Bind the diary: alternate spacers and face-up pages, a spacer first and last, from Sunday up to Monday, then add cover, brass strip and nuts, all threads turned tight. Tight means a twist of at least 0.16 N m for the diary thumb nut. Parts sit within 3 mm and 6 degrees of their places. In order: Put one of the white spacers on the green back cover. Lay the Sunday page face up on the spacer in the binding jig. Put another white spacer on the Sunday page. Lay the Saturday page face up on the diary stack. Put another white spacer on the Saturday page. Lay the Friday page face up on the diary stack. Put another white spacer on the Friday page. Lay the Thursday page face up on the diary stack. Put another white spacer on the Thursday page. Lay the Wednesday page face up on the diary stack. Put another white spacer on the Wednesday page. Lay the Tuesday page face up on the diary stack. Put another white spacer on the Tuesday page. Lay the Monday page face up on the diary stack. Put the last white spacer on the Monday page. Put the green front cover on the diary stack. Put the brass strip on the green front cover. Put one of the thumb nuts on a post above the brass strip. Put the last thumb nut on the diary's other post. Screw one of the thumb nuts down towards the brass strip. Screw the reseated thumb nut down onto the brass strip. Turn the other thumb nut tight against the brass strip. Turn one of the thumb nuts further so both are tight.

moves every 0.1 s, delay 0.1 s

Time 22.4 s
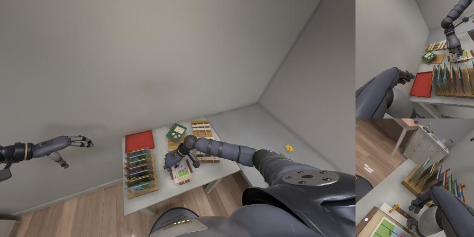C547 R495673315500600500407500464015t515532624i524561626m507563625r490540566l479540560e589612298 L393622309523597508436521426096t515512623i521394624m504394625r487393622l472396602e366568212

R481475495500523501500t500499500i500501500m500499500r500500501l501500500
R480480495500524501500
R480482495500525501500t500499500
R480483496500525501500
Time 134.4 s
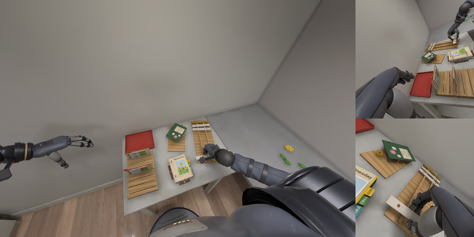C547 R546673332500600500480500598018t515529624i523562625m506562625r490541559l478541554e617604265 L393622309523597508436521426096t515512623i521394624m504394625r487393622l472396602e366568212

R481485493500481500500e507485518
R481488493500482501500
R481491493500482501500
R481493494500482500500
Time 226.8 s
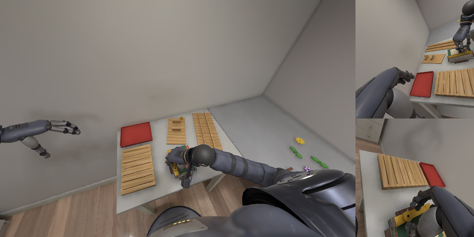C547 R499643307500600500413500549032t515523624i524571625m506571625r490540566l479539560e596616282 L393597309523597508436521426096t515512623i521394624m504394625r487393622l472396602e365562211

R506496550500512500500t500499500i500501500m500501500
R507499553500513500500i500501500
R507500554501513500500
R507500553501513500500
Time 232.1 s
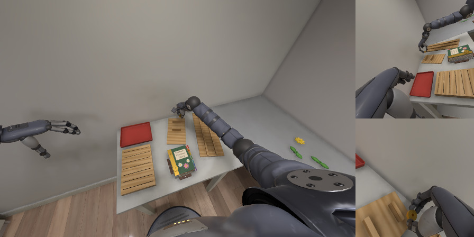C547 R506644390499600505455495589017t515530624i524562625m506564625r490542556l478542551e571611309 L393597309523597508436521426096t515512623i521394624m504394625r487393622l472396602e365562211

R492489465499481500500
R493492465499480500500
R493494466499480500500
R493497466499481500500
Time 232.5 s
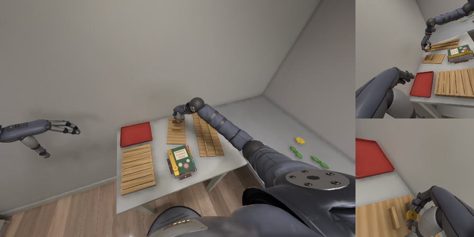C547 R503640376498600504431496573017t515530624i524562625m506564625r490542556l478542551e580610306 L393596309523597508436521426096t515512623i521394624m504394625r487393622l472396602e365562211

R492499465499481500500
R492500466499481500500
R493501466499481500500
R493501466499481500500
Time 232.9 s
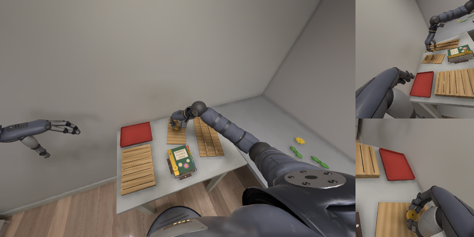C547 R500639361497600503414496551017t515530624i524562625m506564625r490542556l478542551e585609304 L393596309523597508436521426096t515512623i521394624m504394625r487393622l472396602e365562211

R493500466500481500500
R493500466500481500500
R492501466499481500500
R492501466499481500500
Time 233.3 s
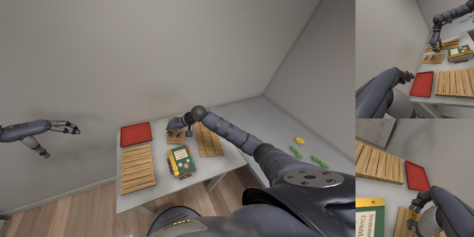C547 R497639346497600502403497524017t515530624i524562625m506564625r490542556l478542551e589608302 L393596309523597508436521426096t515512623i521394624m504394625r487393622l472396602e365562211

R493500466499481500500
R493501467499481500500
R493502469499483500500
R494505473500485500500
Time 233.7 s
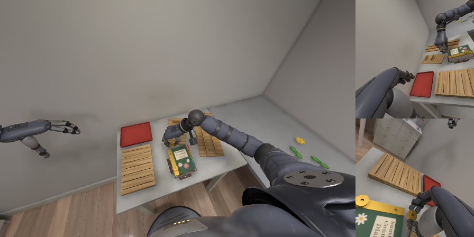C547 R493640332497600500400497496017t515530624i524562625m506564625r490542556l478542551e589608302 L393596309523597508436521426096t515512623i521394624m504394625r487393622l472396602e365562211

R497511483500491500500
R499514493
R500510499499499500500
hold
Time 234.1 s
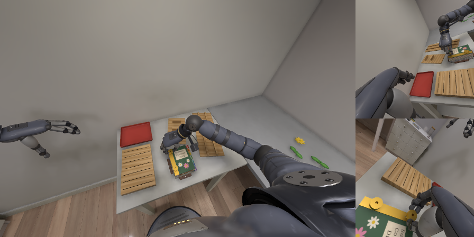C547 R492645325497600500401497485017t515530624i524562625m506564625r490542556l478542551e588610301 L393596309523597508436521426096t515512623i521394624m504394625r487393622l472396602e365562211

hold
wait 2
R499502500
R499504500
R499505500
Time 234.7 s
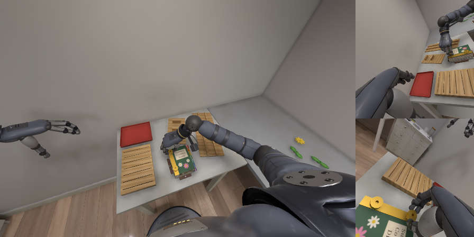C547 R492645325497600499401497485017t515530624i524562625m506564625r490542556l478542551e588610301 L393596309523597508436521426096t515512623i521394624m504394625r487393622l472396602e365562211

R500504500
hold
hold
R500500500
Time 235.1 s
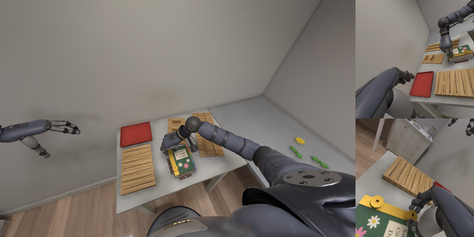C547 R492647325497600499401497485017t515530624i524562625m506564625r490542556l478542551e588611300 L393596309523597508436521426096t515512623i521394624m504394625r487393622l472396602e365562211

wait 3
R500502499
R500504499501502500500
R500504499501506500500
R500501500500511501500
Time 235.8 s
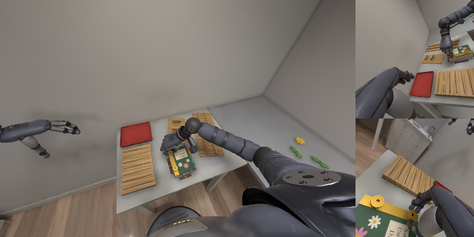C547 R492648325497600500401497487017t515530624i524562625m506563625r490542556l478542551e588611300 L393596309523597508436521426096t515512623i521394624m504394625r487393622l472396602e365562211

R500501500500518501500
R500501500500524500500
R500501499500527500500
R500501499500528500500
